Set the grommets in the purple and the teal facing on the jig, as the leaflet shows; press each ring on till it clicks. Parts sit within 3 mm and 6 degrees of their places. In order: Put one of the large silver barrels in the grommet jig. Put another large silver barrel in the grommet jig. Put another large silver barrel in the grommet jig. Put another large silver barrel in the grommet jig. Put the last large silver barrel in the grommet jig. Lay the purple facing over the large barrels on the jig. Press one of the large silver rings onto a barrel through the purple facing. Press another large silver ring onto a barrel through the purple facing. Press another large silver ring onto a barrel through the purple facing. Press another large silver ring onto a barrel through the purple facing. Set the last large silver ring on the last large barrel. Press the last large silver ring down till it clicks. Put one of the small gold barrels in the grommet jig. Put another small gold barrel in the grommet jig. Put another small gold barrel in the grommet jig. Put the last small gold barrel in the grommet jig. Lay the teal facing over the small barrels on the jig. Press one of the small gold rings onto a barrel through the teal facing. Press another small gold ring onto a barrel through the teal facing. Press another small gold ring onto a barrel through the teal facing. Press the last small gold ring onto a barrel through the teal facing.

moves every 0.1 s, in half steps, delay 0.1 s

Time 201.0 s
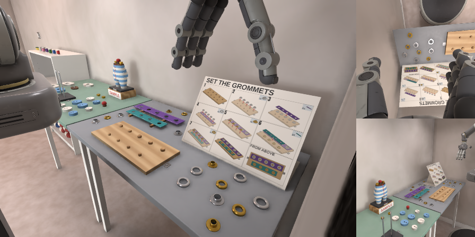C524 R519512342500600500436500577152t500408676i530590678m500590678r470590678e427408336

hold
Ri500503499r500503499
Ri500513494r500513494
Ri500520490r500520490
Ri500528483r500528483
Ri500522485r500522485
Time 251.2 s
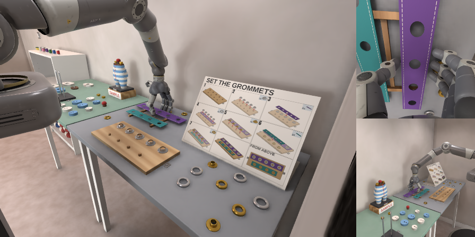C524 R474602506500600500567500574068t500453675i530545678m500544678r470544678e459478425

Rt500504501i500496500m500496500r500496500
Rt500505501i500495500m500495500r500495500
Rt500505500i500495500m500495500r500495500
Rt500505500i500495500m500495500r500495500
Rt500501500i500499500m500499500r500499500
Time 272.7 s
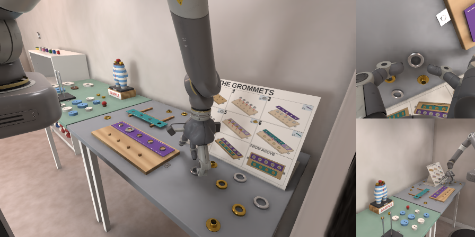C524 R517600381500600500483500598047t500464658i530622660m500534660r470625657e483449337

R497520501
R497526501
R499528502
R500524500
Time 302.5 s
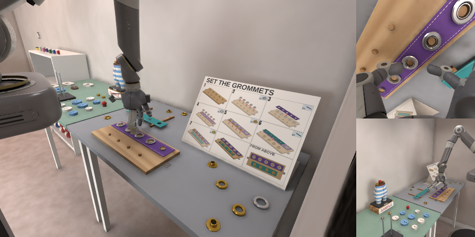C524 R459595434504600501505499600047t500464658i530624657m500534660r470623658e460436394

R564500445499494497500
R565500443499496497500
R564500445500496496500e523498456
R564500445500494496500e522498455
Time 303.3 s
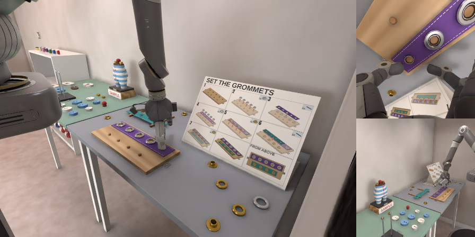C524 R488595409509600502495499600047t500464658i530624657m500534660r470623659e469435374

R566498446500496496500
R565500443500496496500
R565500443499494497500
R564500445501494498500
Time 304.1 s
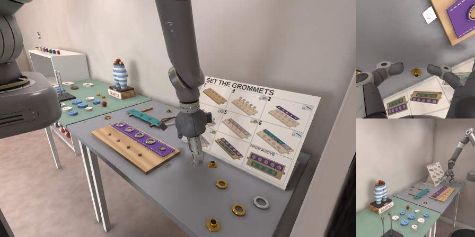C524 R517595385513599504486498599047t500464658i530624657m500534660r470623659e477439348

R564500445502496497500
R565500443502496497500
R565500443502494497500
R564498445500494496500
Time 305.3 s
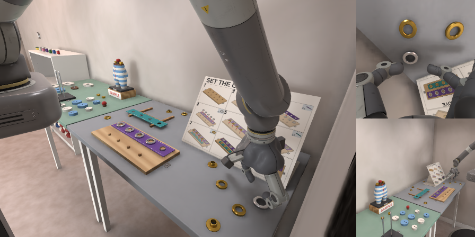C524 R558598349518598508473497596047t500464658i530624657m500534660r470623659e482461312

R508516493
hold
R500502500
hold
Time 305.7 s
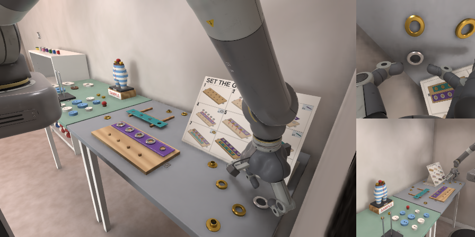C524 R559600348519598508473497596047t500464658i530624657m500534660r470623659e483463311

hold
R499508502
R499518502
R500526500
R500528500
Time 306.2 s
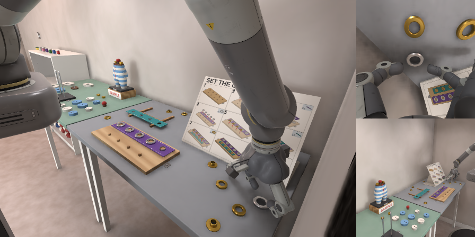C524 R559603348519598508473497596047t500464658i530624657m500534660r470623659e484465312

R499522502
R500514500
R500506500
hold
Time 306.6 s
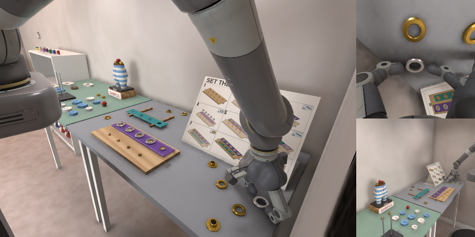C524 R559607348519598508473497596047t500464658i530624657m500534660r470623659e485468313

R498502499500498500500
hold
Rt500500501
Rt500503501m500496500r500502498
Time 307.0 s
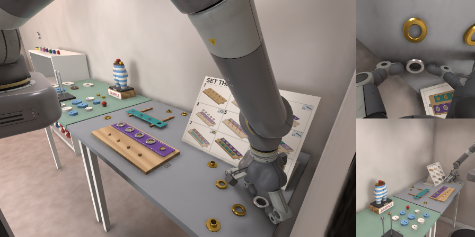C524 R559607348519598508472497596047t500464657i530624657m500534660r470623659e485468312

Rt500504501m500495500
Rm500495500
Rt500506500m500495500
Rm500495500
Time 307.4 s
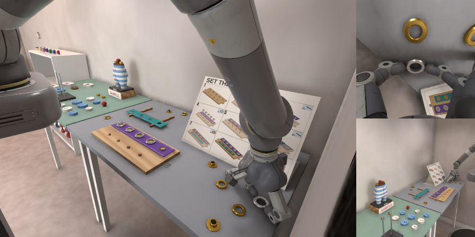C524 R559607348519598508472497596039t500467658i530624657m500529660r470622659e485468312

Rt500504500m500495500
Rt500499500m500498499r500502498
Rt500501499i500494505m500496498r500499501
Ri500493506r500496503
R500498500t500502499i500492506m500495498r500495504
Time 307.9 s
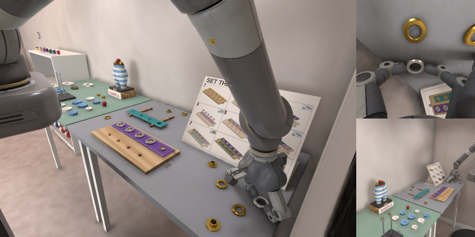C524 R559607348519598508472497596035t500469657i530622659m500527660r470621661e485468312

R500494500i500492506r500495504
R502490501t500503499i500492506r500494504
R502486501i500492506r500495504
R500474500i500492505r500496503
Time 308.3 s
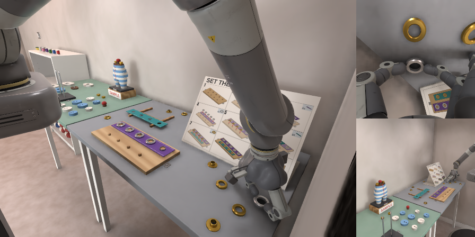C524 R559606348519598509472497596034t500469658i530615665m500526660r470614666e485467312

R497462501i500493505r500496502
R486456513500504500500i500495503r500500499
R469460526500508500500r500499500
R454474540500510500500i500498501r500496502
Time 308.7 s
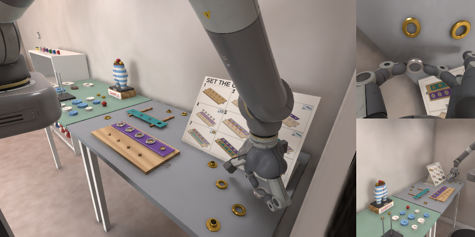C524 R556597351520598508475497597034t500469658i530606671m500526660r470611667e481458314

R441488549500510500500
R436498551499510502500e494460550
R435500552499510502500e494462554
R435500552499510502500
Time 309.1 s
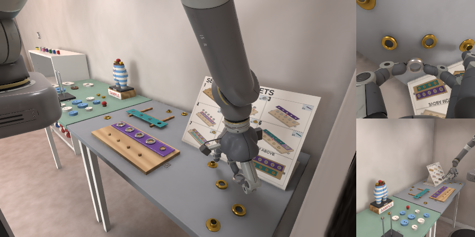C524 R544595361520598506482497598034t500469658i530606671m500526660r470606670e480450322

R435500552500510500500
R435500552500510500500
R435500552499510502500
R435500552499510502500
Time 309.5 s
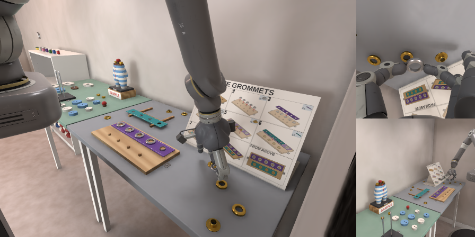C524 R530595372521598505490497599034t500469658i530606671m500526660r470606670e478441339

R435500552499510502500
R434500554500510500500e474478593
R435500552500510500500e472482583
R435502552499510502500e472486576
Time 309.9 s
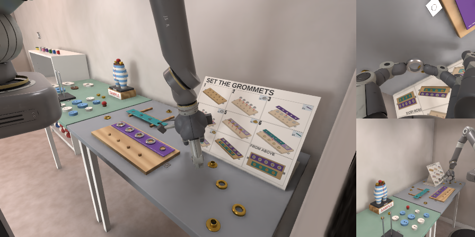C524 R515595384521598503497497600034t500469658i530606671m500526660r470606670e473435360

R435502552499510502500e474490561
R433502551500512500500e482494538
R434502550500512500500e489496524
R437502549500510500500e491500523
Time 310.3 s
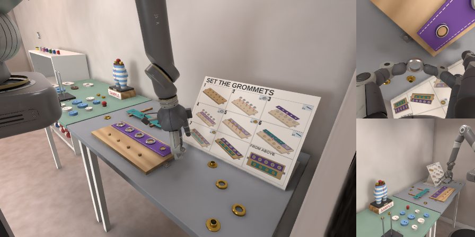C524 R501595395521598501505497600034t500469658i530606671m500526660r470606670e467433373

R441504549500508500500e492502526
R451506541500508500500
R461508531502506501500
R476512518501504503500
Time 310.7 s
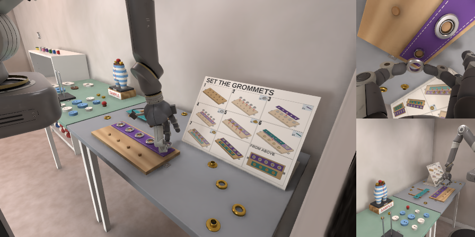C524 R489596405521598500512497599034t500469658i530606671m500526660r470606670e466433378

R488512509
R495506504
hold
hold
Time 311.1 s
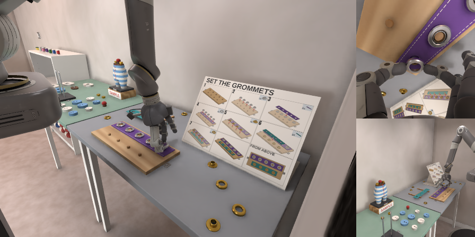C524 R486598407520598500513498599034t500469658i530606671m500526660r470606670e467435380

R500500500501500498500
R500502500m500497500
R498508499t500502499i500501499m500498500r500501500
R498514499i500503498r500502499
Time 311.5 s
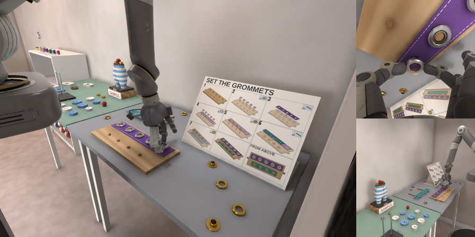C524 R486598407521598500513497599034t500469657i530606671m500526660r470606670e468436380

R500516500i500504498r500503498
R500514500i500505497r500504498
Rr500504497
R500502500t500501500i500503498r500504498
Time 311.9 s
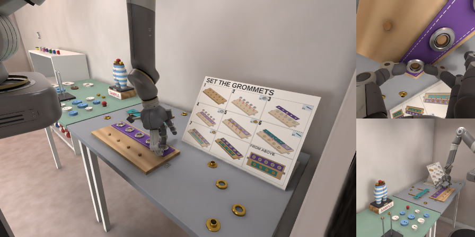C524 R486601407521598500513497599034t500469657i530610668m500527660r470610668e470438380

Ri500503498r500503498
hold
Rm500499500
Rt500501500i500499500
R500498500t500499500i500499501m500501500r500499501
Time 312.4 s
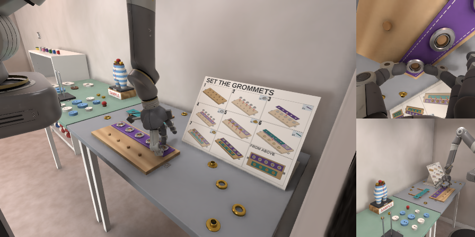C524 R486601407521598500513497599034t500469658i530613666m500526660r470614666e470438380

Rt500498500m500502500
R500498500t500496500m500504500
R500494500499502502500t500495500i500505496m500507500r500505496
R501492498500502504500i500508493r500508493
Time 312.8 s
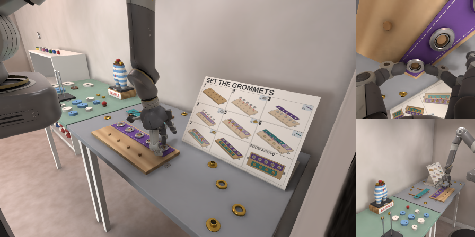C524 R486601407521598500513497599039t500467658i530612667m500529660r470613667e469438381

R501494498499500509500i500510492r500509492e496492495
R503496499499500513500i500508494r500507494e506498482
R504496500502500517500i500505496r500505496
R503496499501500522500
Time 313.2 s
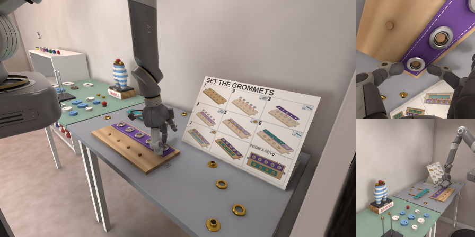C524 R486600407515599499514498599046t500464657i530623659m500534660r470621659e469437379

R503494499501500522500e539520428
R501496498500500516500i500503497
hold
R499500502501500503500
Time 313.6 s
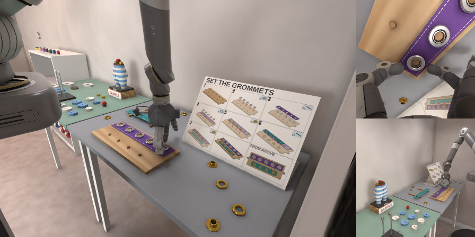C524 R487599407501600500514500599047t500464658i530621661m500534660r470624657e475440367

hold
hold
Ri500503497m500498500
Rt500509501m500490500
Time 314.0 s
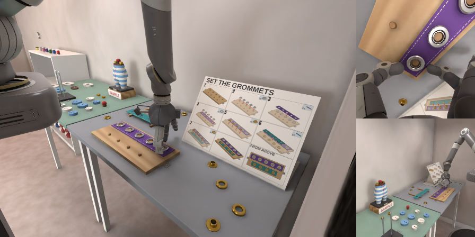C524 R486599407500600500514500599047t500464658i530622660m500534660r470624657e476440365

R498502499t500511501m500488500
Rt500510500m500489500
Rt500504500m500494500
Rt500502500m500497500
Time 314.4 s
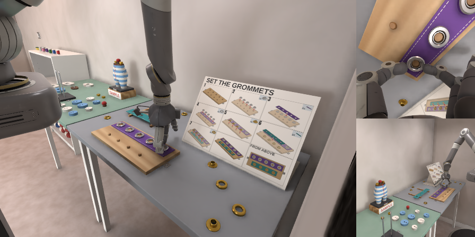C524 R486599407500600500514500599028t500473658i530621660m500523660r470624657e476440366

hold
Rt500503500
Rt500500499m500498499
Rt500503498i500502498m500493497r500497503
Rt500500499i500504496m500499499r500501500
Rt500502500i500505496m500502501
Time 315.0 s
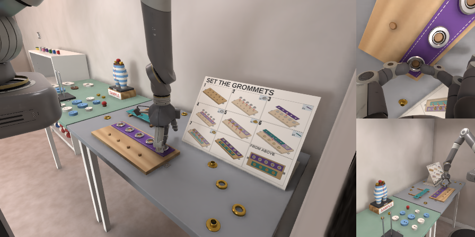C524 R486599407500600500514500599020t500475658i530620661m500519659r470624657e476440366

hold
Rm500502501
hold
R500502500
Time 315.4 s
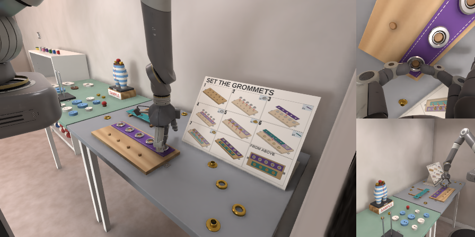C524 R486599407500600500514500599020t500477658i530624657m500520660r470624658e476440366

hold
hold
R498500499
R498502499
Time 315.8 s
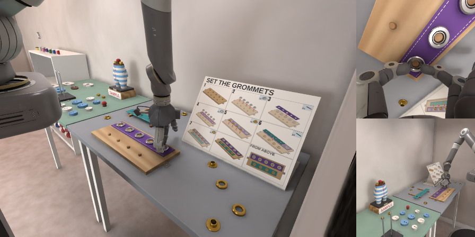C524 R486599407500600500514500599020t500477658i530625657m500520660r470624658e476441366

R500504500
R500508500
R500512500
R500512500
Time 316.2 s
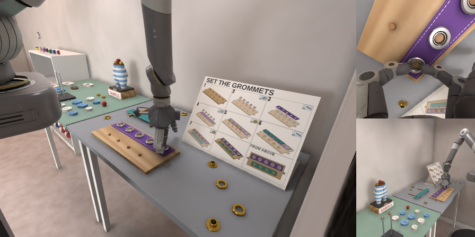C524 R486600407500600500514500599020t500477657i530625657m500520659r470624658e477441367

R500516500
R500518500i500499501
R500518500t500503500i500497503m500495499r500498501
R501510498t500506499i500493506m500490497r500495504
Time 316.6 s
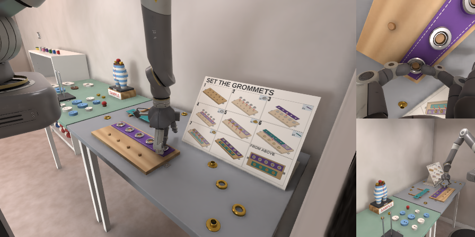C524 R486601407500600500514500599020t500477656i530625657m500520658r470624658e477442367

R501502498t500510497i500492507m500484494r500492506
R502498501t500509497i500492507m500486494r500493505
Rt500496503i500505495m500508504r500505496
R499498502t500493504i500507494m500513507r500510492
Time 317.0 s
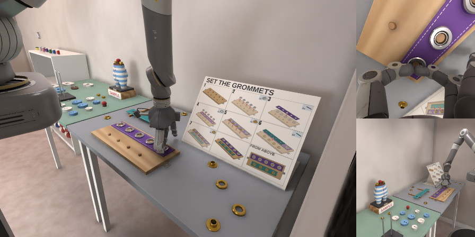C524 R486601407500600500514500599000t500485654i530616664m500506653r470610669e477442367

Ri500508493
Rr500506495
Rt500497501r500505496
R500500500t500497501i500502498m500502501r500505496
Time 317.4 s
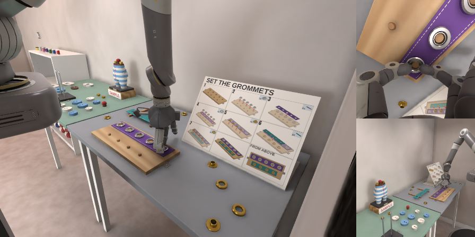C524 R486601407500600500514500599017t500479657i530623659m500519659r470618663e477441367

Rm500502501r500505496
Rt500498501m500502501r500504496
Rt500498501m500502501
Rm500502501r500503497
Rt500491501m500510501r500503497
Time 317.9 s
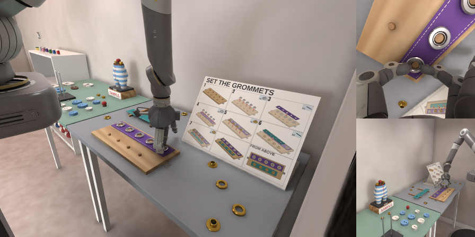C524 R486600407500600500514500599019t500477658i530623659m500520660r470621660e477441367

R500500500t500482501m500519500
R500498500t500480501m500520500
Rt500484501m500512500r500503497
R500498500t500497500m500501500
